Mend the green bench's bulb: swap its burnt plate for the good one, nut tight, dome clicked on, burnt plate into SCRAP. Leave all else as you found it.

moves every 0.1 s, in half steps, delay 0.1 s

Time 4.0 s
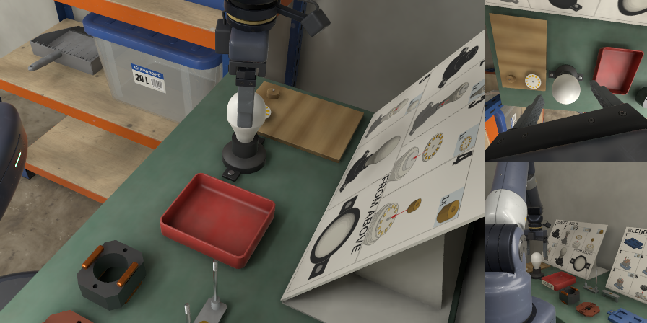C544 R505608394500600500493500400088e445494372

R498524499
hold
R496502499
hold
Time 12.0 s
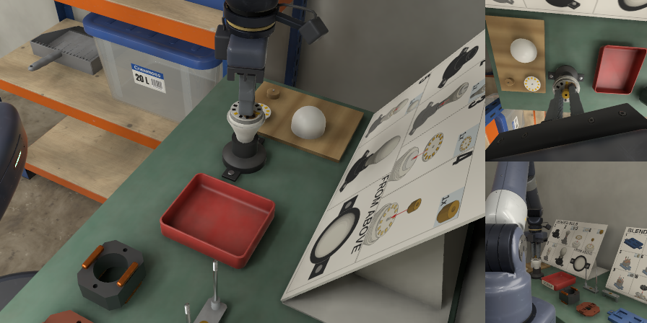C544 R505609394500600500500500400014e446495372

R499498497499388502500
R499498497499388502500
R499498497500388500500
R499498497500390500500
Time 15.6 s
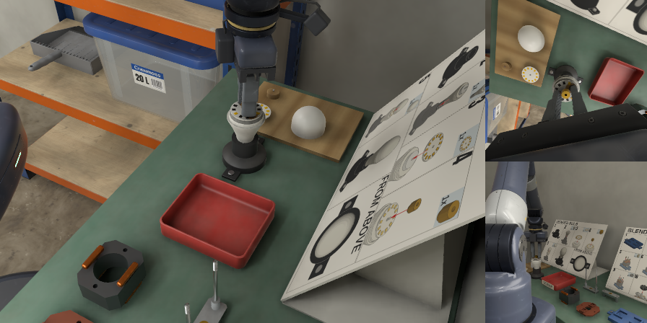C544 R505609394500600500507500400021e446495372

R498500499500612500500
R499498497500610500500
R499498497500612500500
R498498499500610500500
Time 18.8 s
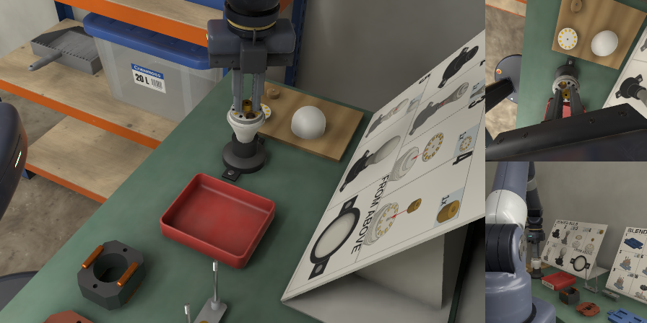C544 R505609394500600500595500532015e446495372

R499498497500390500500
R499498497500390500500
R499498497500388500500
R499498497500388500500
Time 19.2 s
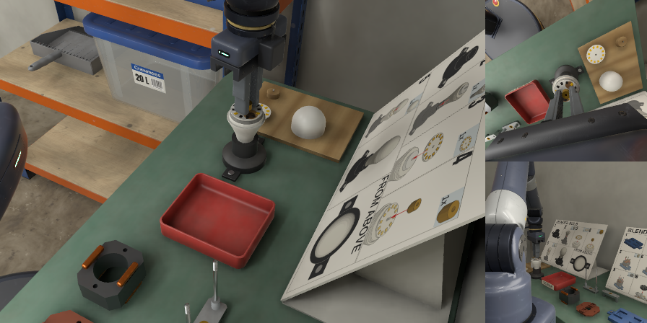C544 R505609394500600500550500587015e446495372

R499498497500396500500
R499498497500434500500
hold
hold
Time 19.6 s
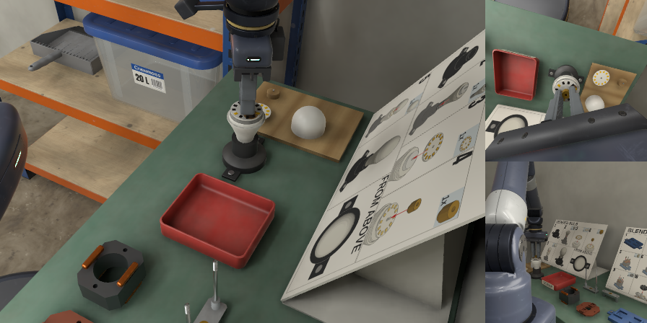C544 R505609394500600500492500600015e446495372

R499498497500500500500
hold
R499498497500500500514
R499498497500502500506
R498498499500510500500
R498500499500548500500
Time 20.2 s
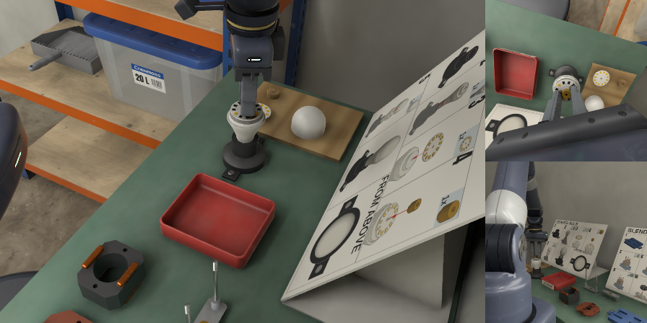C544 R505609394500600500493500600021e446495372

R498500499500588500500
R499500497500608500500
R498498499500610500500
R498498499500612500500
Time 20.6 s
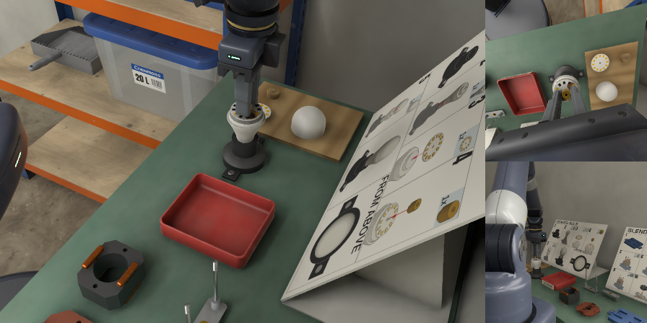C544 R505609394500600500546500589021e446495372

R498498499500612500500
R499498497500610500500
R499498497500610500500
R498498499500610500500
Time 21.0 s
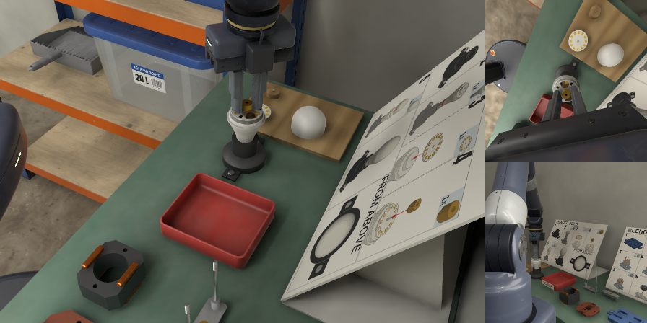C544 R505609394500600500597500526021e446495372

R498500499498612499500
R498500499498612499500
R499498497501610498500
R499498497501610498500
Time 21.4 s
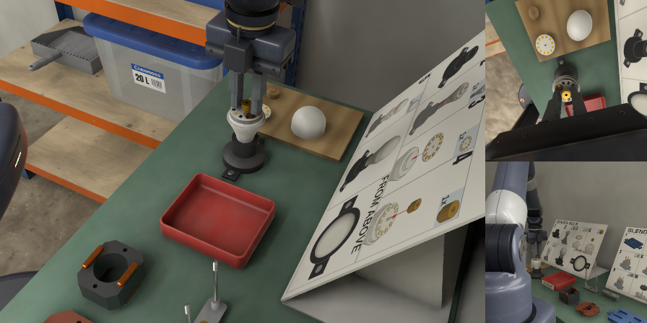C544 R505609394500600499584500446021e446495372

R499498497500612500500
R498500499500612500500
R498498499500612500500
R498498499500610500500
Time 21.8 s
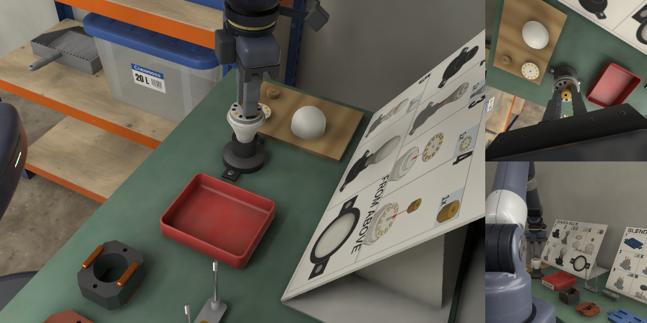C544 R505609394500600500517500401021e446495372

R499498497501612498500
R499500497501612498500
R498498499500608500500
R498498499500610500500
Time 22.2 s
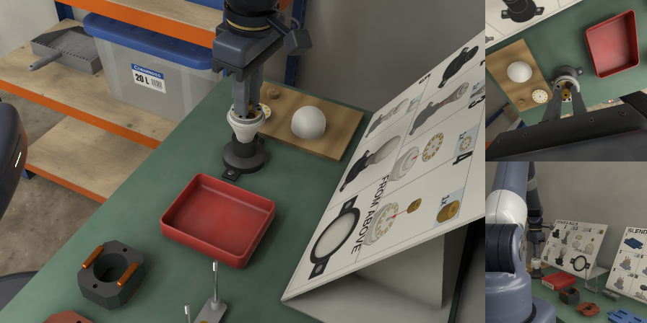C544 R505609394500600500439500421021e446495372

R498498499500610500500
R499498497501612498500
R499500497501612498500
R498500499500610500500
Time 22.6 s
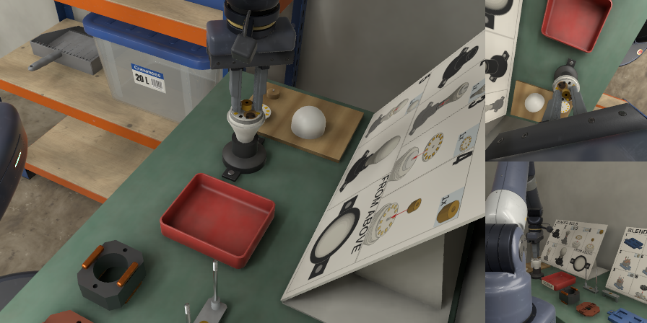C544 R505609394500600500400500503021e446495372

R498498499500602500489
R498498499500566500500
R499498497500520500500
R499498497500458500500
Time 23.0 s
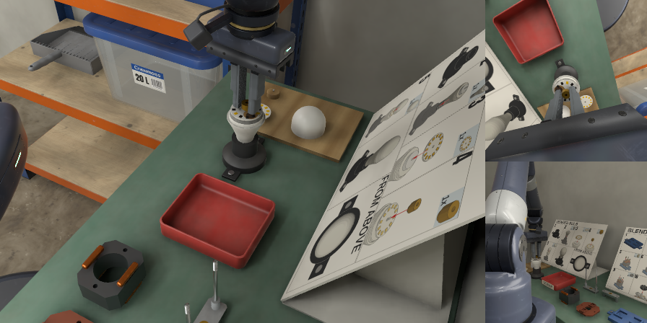C544 R505609394500600500418500558015e446495372

R499498497500412500500
R499498497500394500495
R499498497500388500504
R498498499500388500500
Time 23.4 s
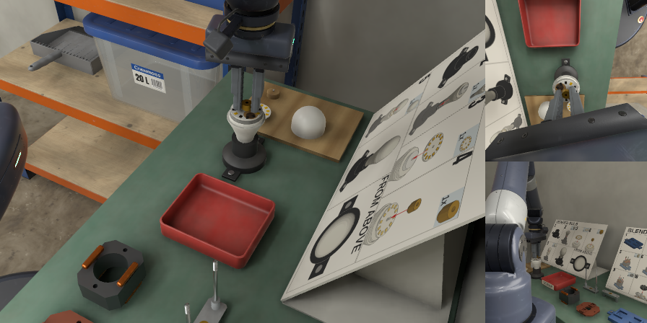C544 R505609394500600500400500509015e446495372

R498498499500390500500
R499498497500388500500
R499498497500390500500
R499498497499388502500
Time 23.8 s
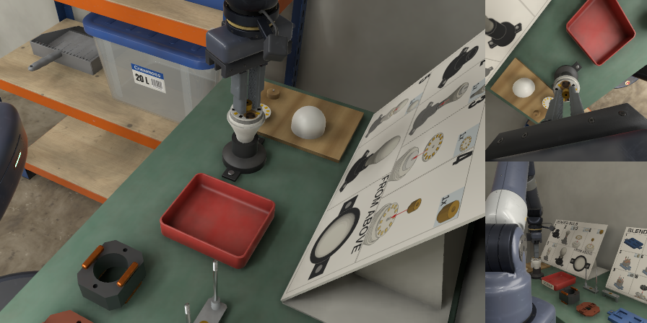C544 R505609394500600500426500432015e446495372

R499498497499386502500
R499498497500388500500
R499498497500390500500
R499498497500388500500
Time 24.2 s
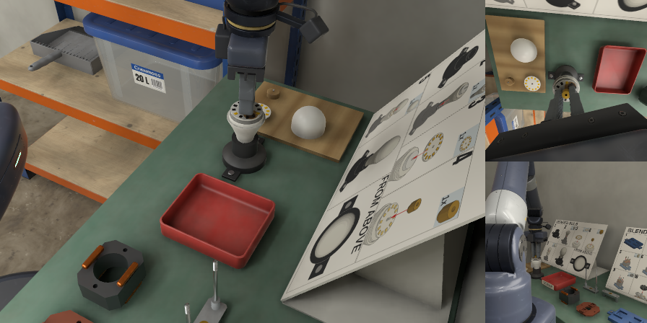C544 R505609394500600500500500400015e446495372

R499498497500386500500
R499498497500390500500
R499498497500390500500
R499498497500386500500
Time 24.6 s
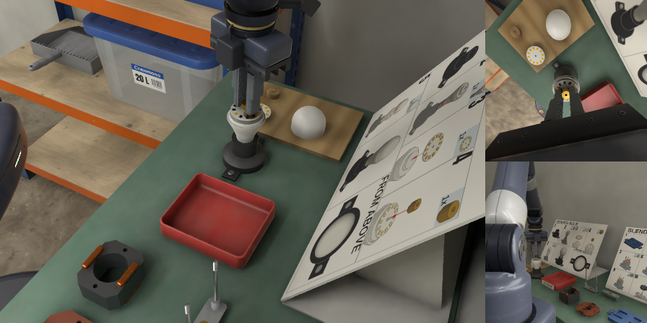C544 R505609394500600500574500433015e446495372

R499498497500388500500
R499498497499390502500
R499498497499388502500
R499498497500388500500
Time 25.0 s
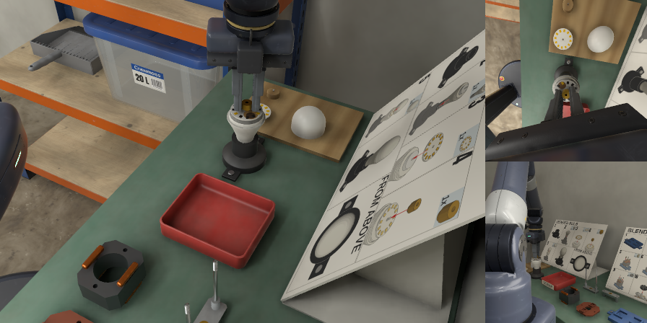C544 R505609394500600500599500510015e446495372

R499498497500388500500
R499498497500386500500
R499498497500390500500
R499498497500390500500
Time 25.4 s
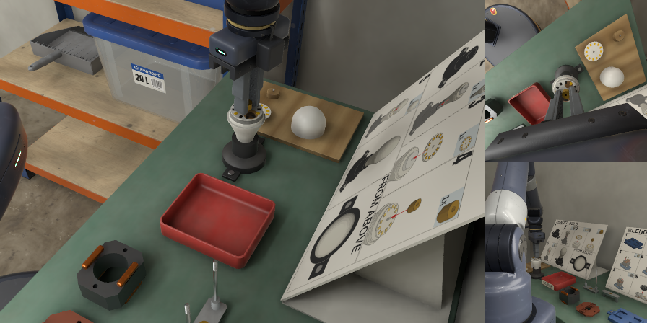C544 R505609394500600500558500581015e446495372

R499498497500396500500
R499498497500436500500
hold
hold
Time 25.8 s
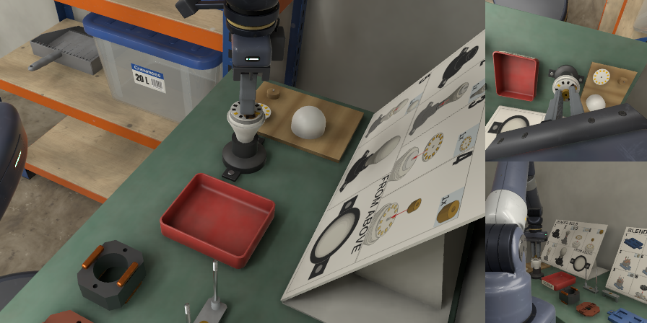C544 R505609394500600500493500600015e446495372

R499498497500500500500
hold
R499498497500500500514
R499498497500502500506
R498498499500510500500
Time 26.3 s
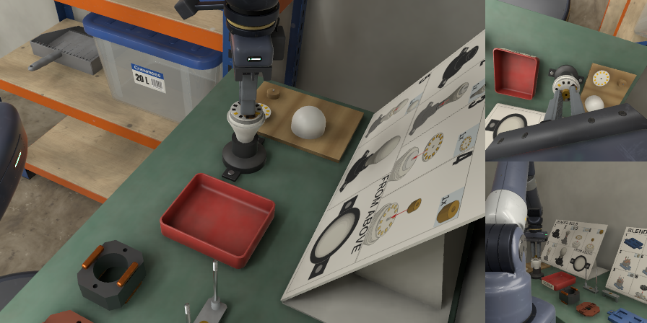C544 R505609394500600500492500600021e446495372

R498500499500548500500
R498500499500588500500
R498498499500606500500
R498498499500612500500
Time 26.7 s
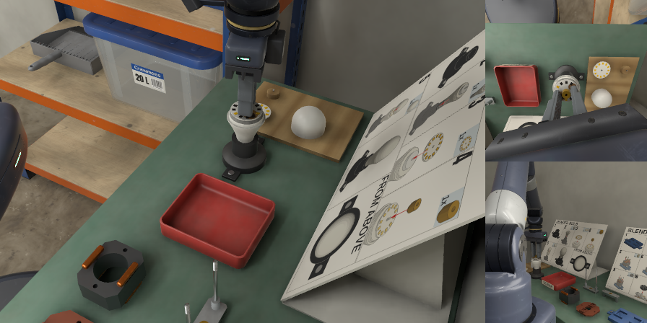C544 R505609394500600500536500593021e446495372

R499498497501612498500
R499500497501612498500
R498498499500612500500
R498498499500612500500
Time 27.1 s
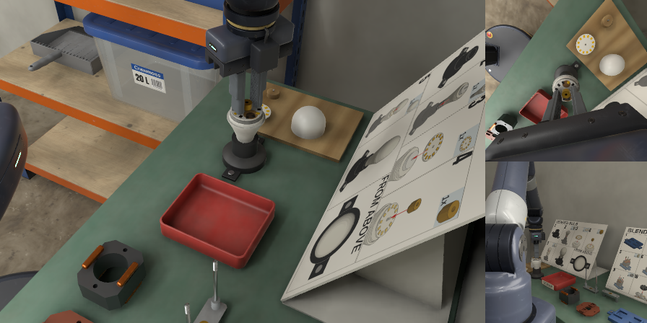C544 R505609394500600500589500546021e446494372

R498498499500610500500
R499500497500610500500
R499500497500612500500
R499498497500612500500
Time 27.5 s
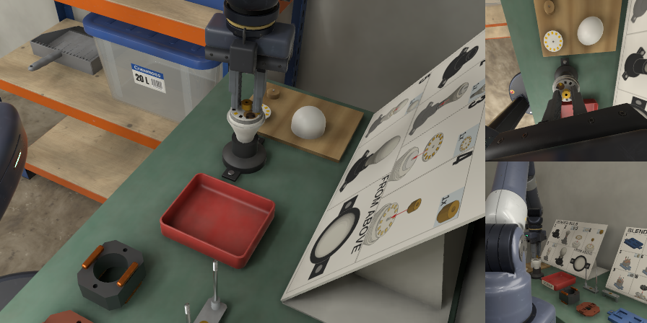C544 R505609394500600500594500465021e446495372

R498498499500608500500
R498498499500610500500
R498498499500610500500
R499498497501612498500
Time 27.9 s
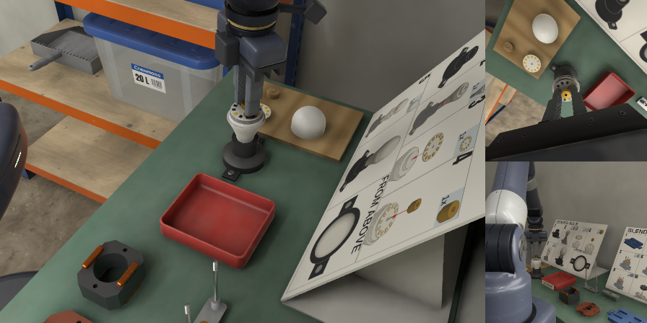C544 R505609394500600500538500407021e446495372

R499498497501612498500
R498500499500612500500
R498500499500610500500
R498498499500612500500
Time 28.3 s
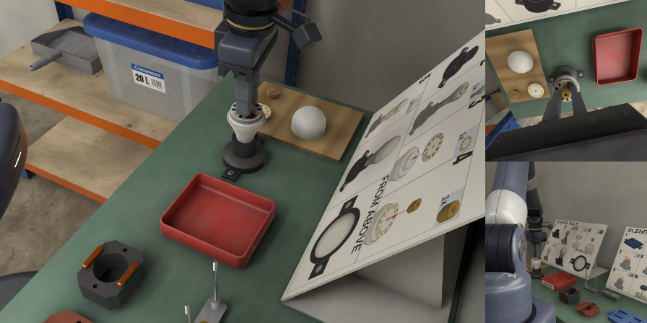C544 R505609394500600500448500415021e446495372

R499498497500612500500
R499498497500612500500
R498498499500610500500
R498498499501610498500
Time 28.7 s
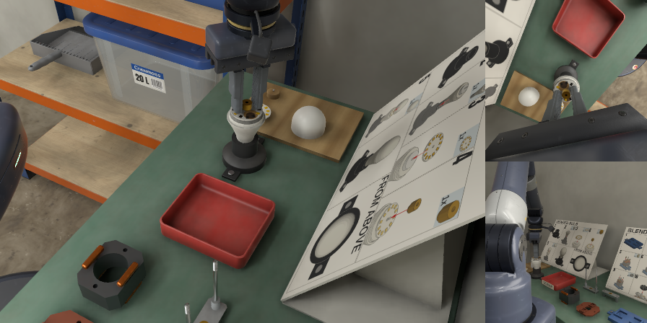C544 R505609394499600500402499483021e446495372

R498500499499608497500
R499500497500604500489
R499498497500566500500
R499498497500518500500
